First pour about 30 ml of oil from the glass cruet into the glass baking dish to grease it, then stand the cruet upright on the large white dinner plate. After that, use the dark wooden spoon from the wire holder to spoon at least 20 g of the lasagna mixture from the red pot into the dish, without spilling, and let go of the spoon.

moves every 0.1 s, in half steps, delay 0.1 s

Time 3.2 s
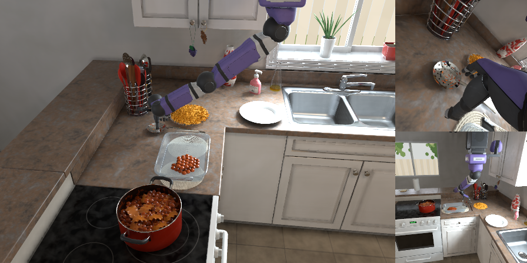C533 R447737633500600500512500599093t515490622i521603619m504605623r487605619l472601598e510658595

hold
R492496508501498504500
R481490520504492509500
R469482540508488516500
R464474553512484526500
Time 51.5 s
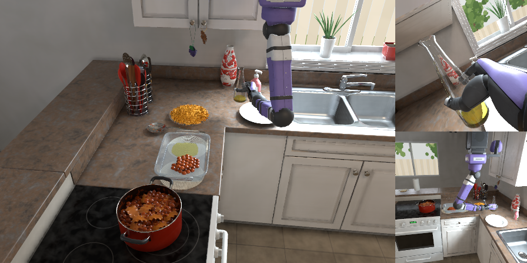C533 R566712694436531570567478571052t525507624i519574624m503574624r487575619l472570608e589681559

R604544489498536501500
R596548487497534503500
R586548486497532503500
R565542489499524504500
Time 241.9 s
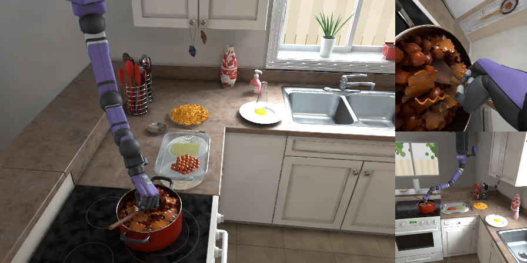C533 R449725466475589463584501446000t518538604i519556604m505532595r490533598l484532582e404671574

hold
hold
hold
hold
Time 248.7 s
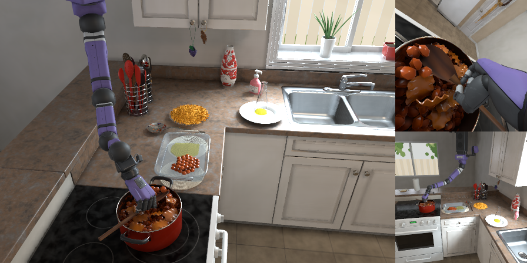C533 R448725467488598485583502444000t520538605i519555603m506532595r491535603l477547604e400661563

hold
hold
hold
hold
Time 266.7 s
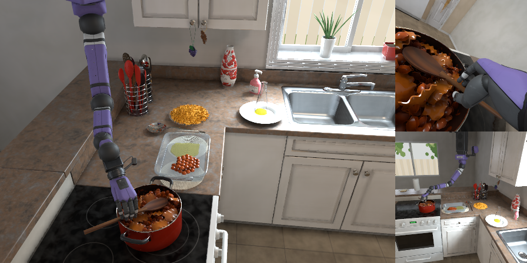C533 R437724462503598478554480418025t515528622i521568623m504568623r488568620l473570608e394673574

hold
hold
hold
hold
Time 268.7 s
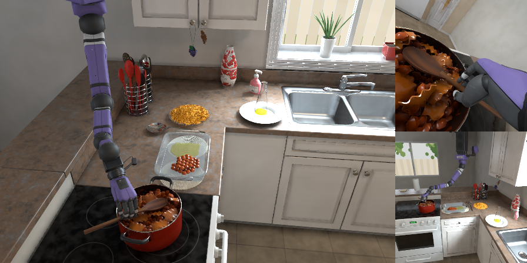C533 R437724462503598478554480418018t515532622i521565623m504564623r488564620l473566608e394673574

Ri500497500m500495500r500494500l500496500
Rt500504500i500496500m500495500r500494500l500496500
Rt500500499i500496500m500499500r500500499l500496500
Ri500496499l500496500
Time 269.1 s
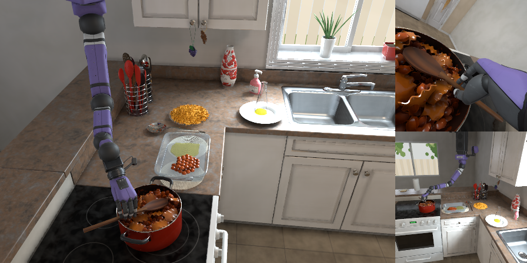C533 R437723462503598478554480418010t515535623i521562623m504559623r487558620l473561608e394673574

Ri500495499l500496500
Ri501500500l500495499
Rt501516494i500495499m500495498r500499500l500499500
Rt503529486i499487496m500491496r500497499
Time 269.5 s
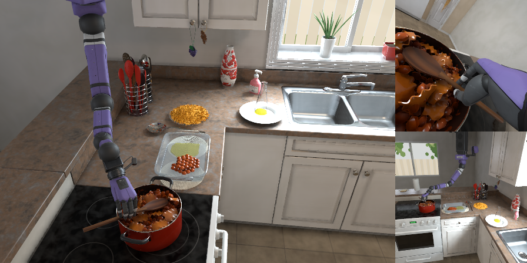C533 R437724462503598478554480418010t515534622i521559622m504559623r487559619l472556607e394673574

Rt505535480i499481493m501488494r501496499
Ri499481493r501495498
Rt505533481i498479492m501487494l500499500
hold
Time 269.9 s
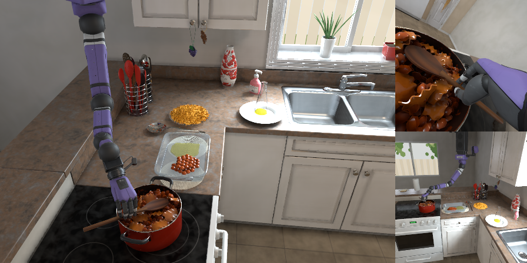C533 R437724463503598478554480418005t516538621i523558622m504558623r488558619l472556607e394673574

hold
hold
hold
hold
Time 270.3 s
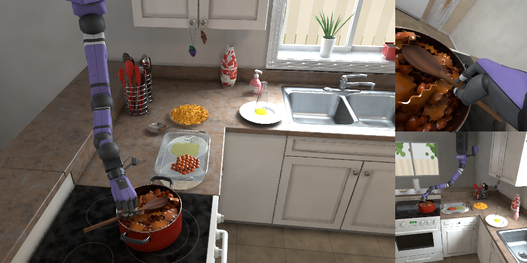C533 R437724462503598478554480418005t517537621i526557622m504557622r488557618l472555607e394673574

hold
Rt503535479m501489495r500497499
hold
hold
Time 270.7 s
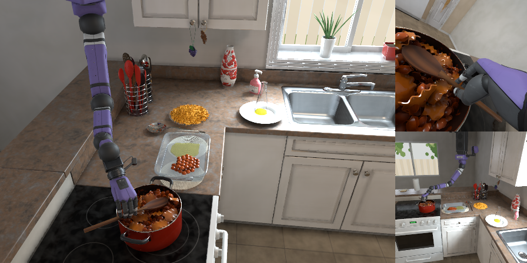C533 R437724462503598478554480418005t517537621i526557622m504557623r488557618l472555607e394673574

hold
hold
hold
Rt504535480i494480492
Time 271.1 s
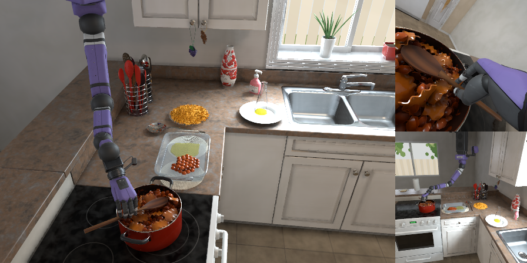C533 R437724462503598478554480418005t517537621i526557622m505557623r488558619l472555607e394673574

hold
hold
R496490499
R491478496
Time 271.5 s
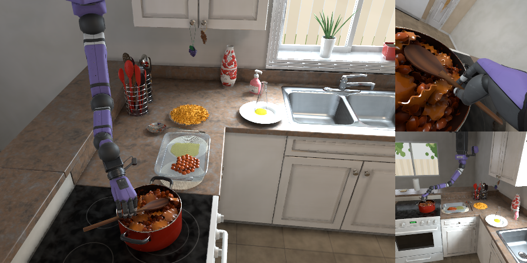C533 R437724462503598478554480418005t517537621i522557622m505557623r488557618l472555607e394673574

R485470492498500501500
R484468492497502503500
R480464491494504509500
R476458490492508515500
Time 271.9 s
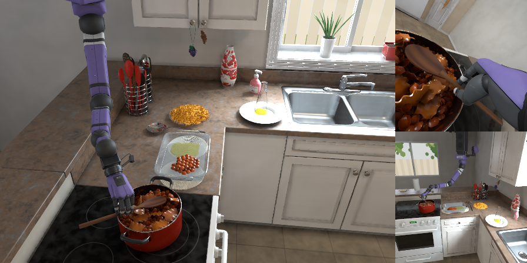C533 R434718461502597477554480418005t517537621i522557622m505557622r488556618l472555607e393674574

R470454488491510520500
R468450488488512524500
R466450487487514528500
R469454490486514530500
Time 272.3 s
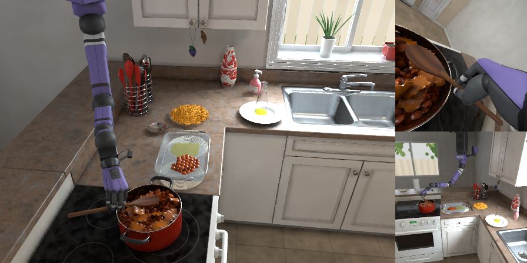C533 R428709459488595471551480416005t517537621i522557622m505557622r488556618l472555607e395675576

R474458489488514530500
R476462490488514530500
R480466491490516531500
R481474493490516531500
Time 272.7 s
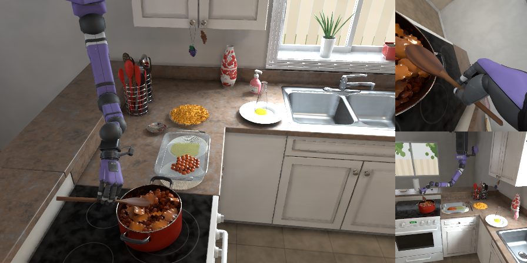C533 R421700456468588465547482413005t517537621i522557622m505556622r488556618l472555607e402673576

R485476492490514531500
R485480492493512529500
R489482493494510523500
R491488496496508517500
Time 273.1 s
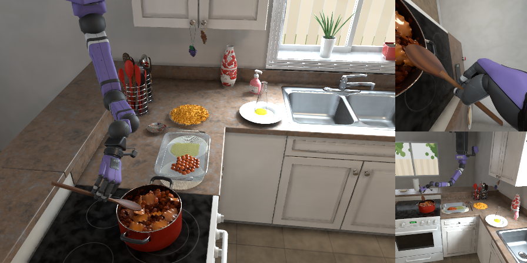C533 R417695455448577464541486410005t517537621i522557622m505556622r488556618l472555607e409669574

R496494499
hold
hold
hold
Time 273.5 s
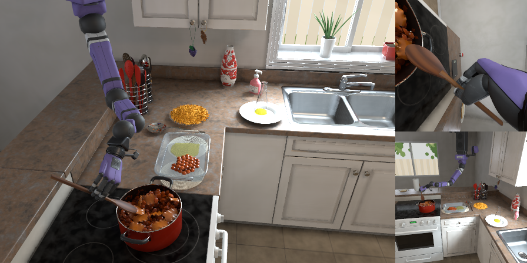C533 R416693455441572464539487409005t517537621i522557622m505556622r488556618l472555607e411667573

hold
hold
hold
hold
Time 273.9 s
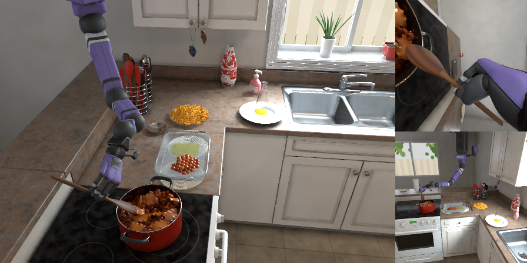C533 R416693455441572464539487409005t517537621i522557622m505556622r488556618l472555607e411667572

hold
hold
hold
hold
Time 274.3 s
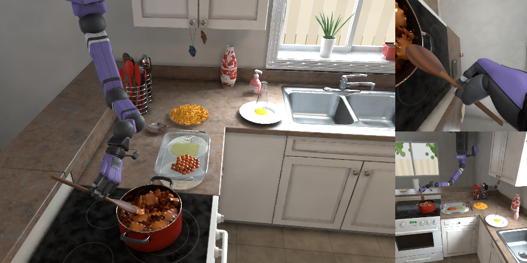C533 R416693455441572464539487409005t517537621i522557622m505556622r488556618l472555607e411667572

hold
hold
hold
Rt503535480
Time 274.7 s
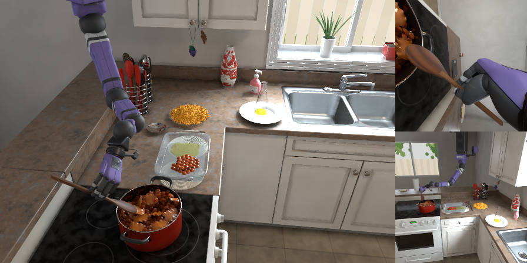C533 R416693455441572464539487409005t517537621i522557622m505556622r488556618l472555607e411667572

hold
hold
hold
hold
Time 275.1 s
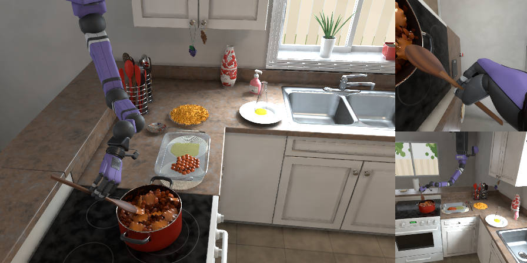C533 R416693455441572464539487409005t516537621i522557622m505557622r488556618l472555607e411667572

hold
hold
hold
hold
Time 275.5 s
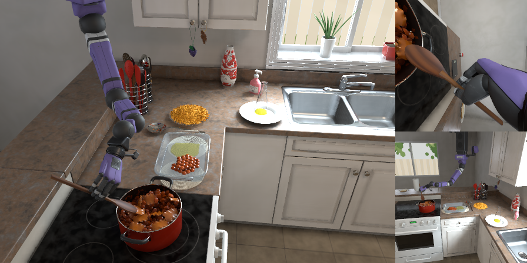C533 R416693455441572464539487409005t516537621i522557622m505557622r488556618l472555607e411667572

hold
hold
hold
hold
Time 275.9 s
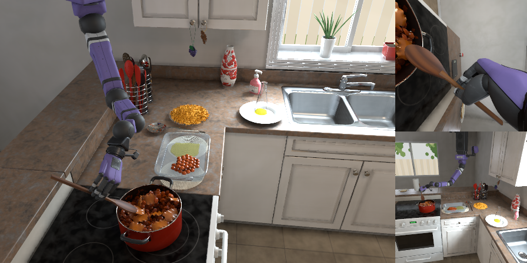C533 R416693455441572464539487409005t516537621i522557622m505557622r488556618l472555607e411667572

hold
hold
hold
hold
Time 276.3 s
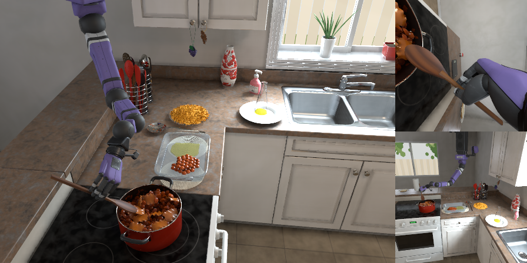C533 R416693455441572464539487409005t516537621i522557622m505557622r488556618l472555607e411667572

hold
hold
hold
hold
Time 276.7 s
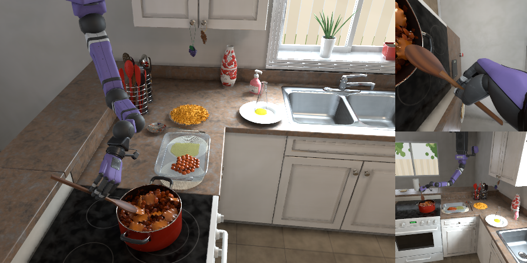C533 R416693455441572464539487409005t516537621i522557622m505557622r488556618l472555607e411667572

hold
hold
hold
hold
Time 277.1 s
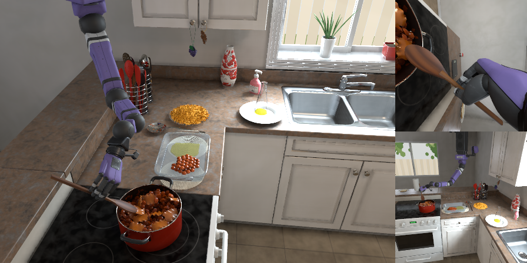C533 R416693455441572464539487409005t516537621i522557622m505557622r488556618l472555607e411667572

hold
hold
hold
hold
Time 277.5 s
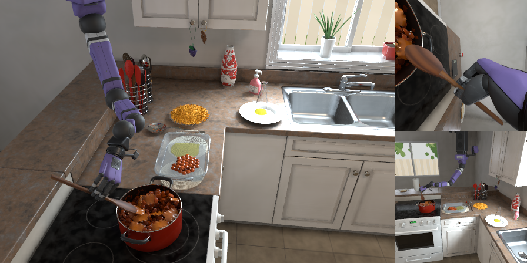C533 R416693455441572464539487409005t516537621i522557622m505557622r488556618l472555607e411667572

hold
hold
hold
hold
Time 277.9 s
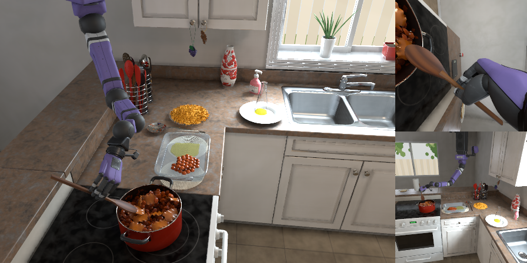C533 R416693455441572464539487409005t516537621i522557622m505557622r488556618l472555607e411667572

hold
R503502488502494500500
R508504475504486501500
R514506460508478502500
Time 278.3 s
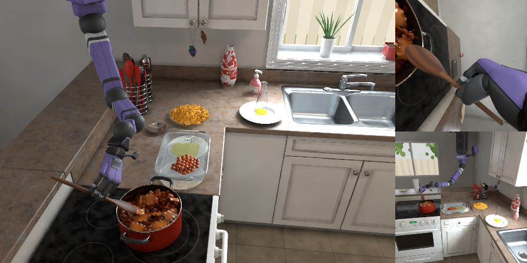C533 R416694454442573464541487409005t516537621i522557622m505557622r488556618l472555607e411666572

R519508455510474500500
R518508453510472500500
R517510455508474500500
R518512461508476500500
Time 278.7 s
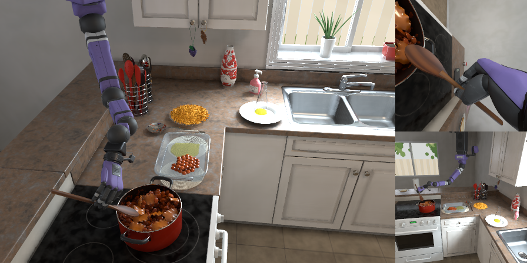C533 R419695446446574460553493415005t516537621i522557622m505557622r488556618l472555607e408662566

R518514468507480498500
R517516473504484499500
R517516480504486499500
R517516488502490499500
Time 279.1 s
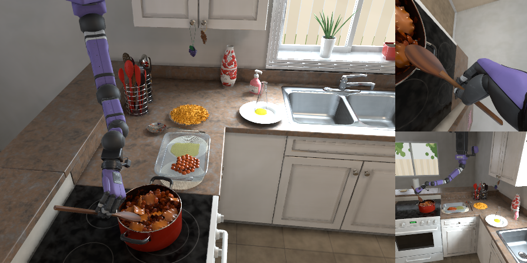C533 R423698438452576456566497425005t516537621i522557622m505557622r488556618l472555607e406655560

R515518498503494497500
R517520506
R514516510
R508512508
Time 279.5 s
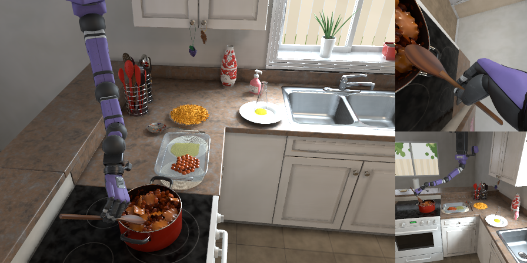C533 R427701437455577455570498428005t516537621i522557622m505557622r488556618l472555607e406652558

hold
hold
hold
hold
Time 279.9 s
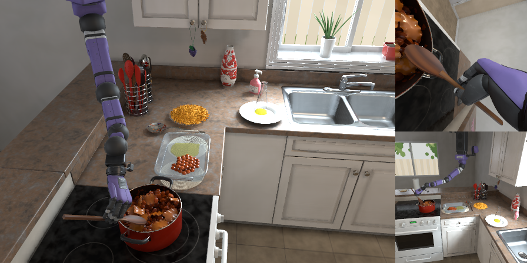C533 R428703438456577455570498428005t516537621i522557622m505557622r488556618l472555607e407653558

hold
R502500500
R505504503
R507506506
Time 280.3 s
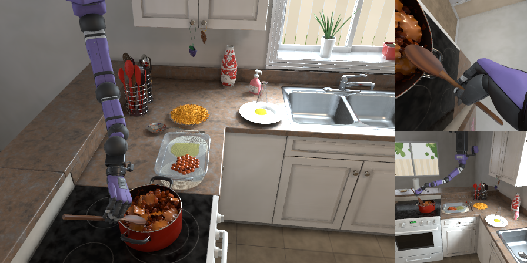C533 R428703438456577455570498428005t516537621i522557622m505557622r488556618l472555607e407653558

R507508506502498500500
R507508506
R507508506500500498500
R506508508500500498500
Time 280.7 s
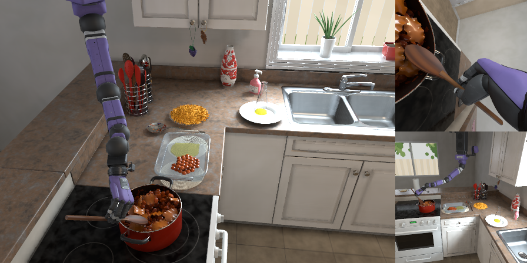C533 R429704439456578455570499429005t516537621i522557622m505557622r488556618l472555607e407653559

R507508506
R507508506500498498500
R506510508
R504508507
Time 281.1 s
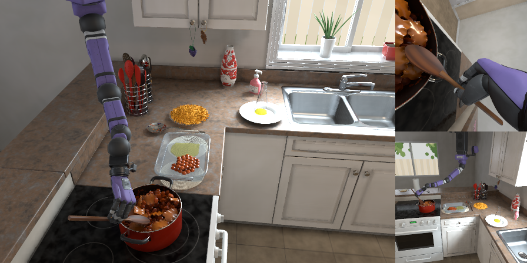C533 R431706440457578455570498429005t516537621i522557622m505557622r488556618l472555607e407655560

R509508506500500498500
R507506504
R507508506
R507508506500498498500
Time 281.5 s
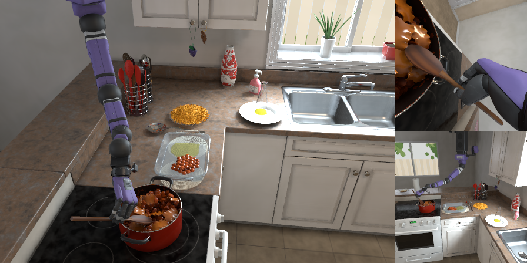C533 R432708442458579455570497429005t516537621i522557622m505557622r488556618l472555607e407656561

R506508508
R506510508
R508510508500500498500
R506508508
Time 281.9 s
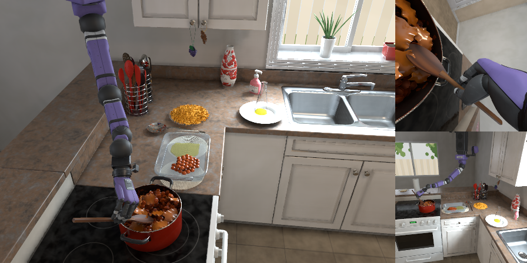C533 R433709443459579455571497430005t516537621i522557622m505557623r488557618l472555607e407657562

R504508507
R507508506499500498500
R507510506
R506510508500498498500r501496499
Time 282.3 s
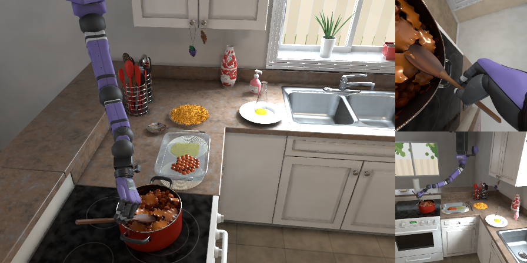C533 R434711444460580455571496430005t516537622i522556621m505557623r488557618l472555607e407658563

R508508508
R506510508
R508510508500500498500
R506510508
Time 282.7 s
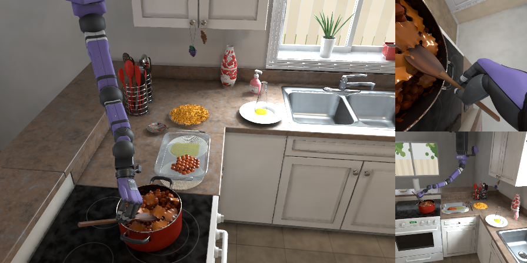C533 R436713445461580455572495430005t515537622i522556621m505557623r488557619l472555607e407660564

R506508508
R508510508500500498500
R506510508
R507508506499498498500
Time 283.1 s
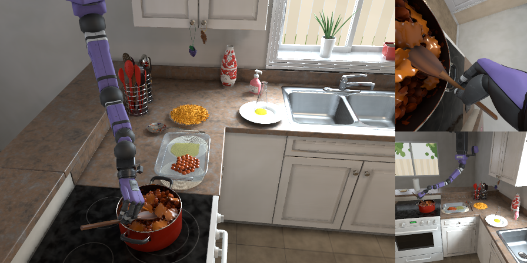C533 R437714447462581455572495430005t515537622i522556621m505557623r488557619l472555607e408661565

R507508506
R506510508
R508510508500500498500t507536479r501495498
R508510508
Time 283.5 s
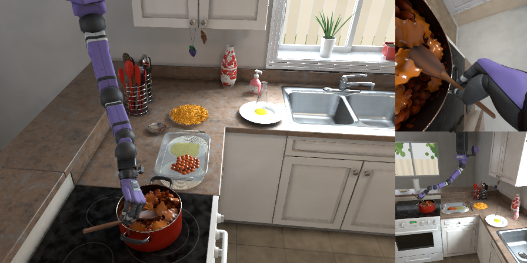C533 R438716448464581454572493431005t514536622i522555621m505557623r488558619l472555607e407662566

R506508508
R506508508
R506508508500500498500
R509508506
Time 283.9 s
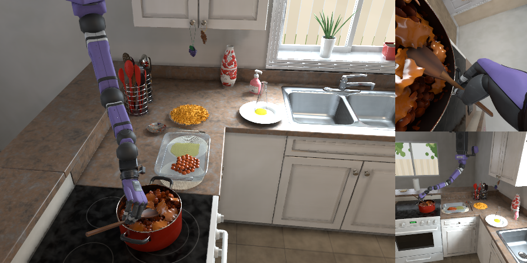C533 R439718449465582455572493431005t515536622i522555621m505557623r489558619l472555607e408663567

R508510508499498498500
R508510508
R506510508
Rt508536479i498482493m499487494r500497499
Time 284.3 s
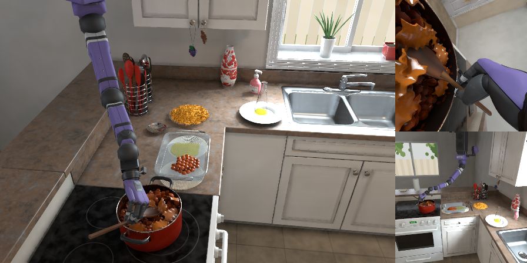C533 R441719451466582454573492432005t514536622i522555621m505557623r489557619l472555607e407664568

R503502503
hold
hold
hold
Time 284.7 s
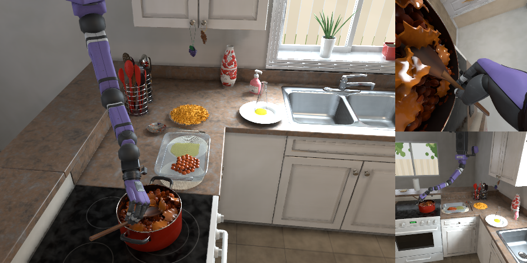C533 R441720451466582454573492432005t515536622i523555621m503557623r489556618l472555607e408664568

Rt509536478i497482492m502488494
hold
hold
hold
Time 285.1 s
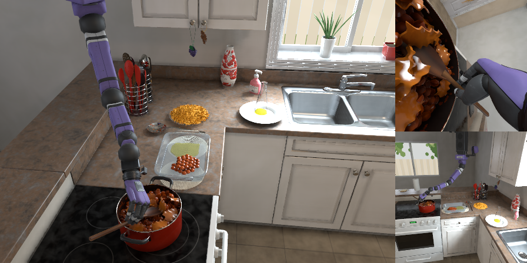C533 R441720451466582454573492432005t515537622i521555621m504558623r489556618l472555607e408664568

hold
Rt508535479m501487493
hold
hold
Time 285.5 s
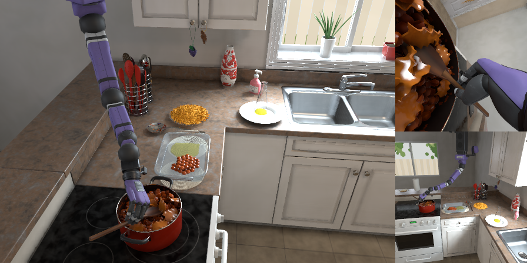C533 R441720451466582454573492432005t515537622i521556621m504558623r489556618l472555607e408664568

hold
hold
hold
hold
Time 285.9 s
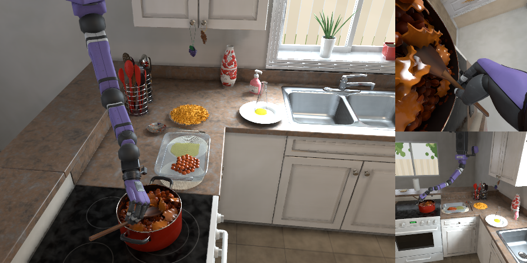C533 R441720451466582454573492432005t515537622i521556621m504558623r489556618l472555607e408664568

hold
hold
hold
hold
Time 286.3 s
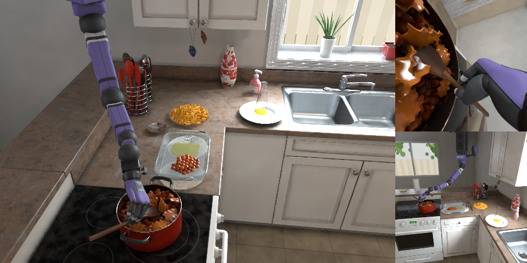C533 R441720451466582454573492432005t515537622i521556621m504558623r489556618l472555607e408664568

hold
hold
hold
hold
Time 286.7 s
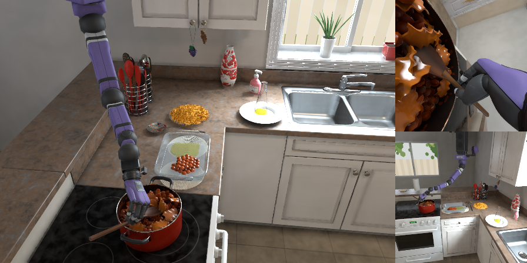C533 R441720451466582454573492432005t515537622i521556621m504558623r489556618l472555607e408664568

Rt509536479i499482493m501486493r500499500
hold
Rt509535479i500483493
Ri503486495
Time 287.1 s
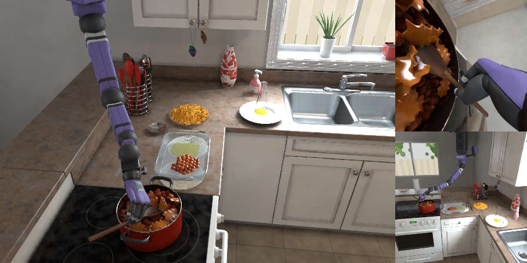C533 R441720451466582454573492432005t515537622i517556621m505557623r489556619l472555607e408664568

hold
hold
R502500500500502498500i502484494r500498499
hold
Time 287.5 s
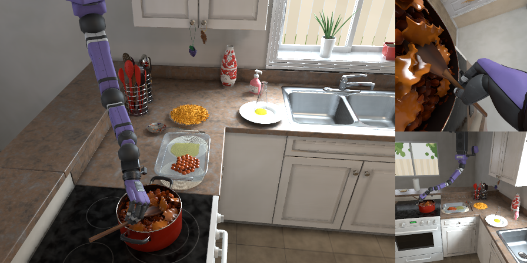C533 R441720451466582454573492432005t517537621i519557621m505558623r489556619l472555607e408664568

Ri500482493m500485492
hold
Rr499500500
Ri503484494
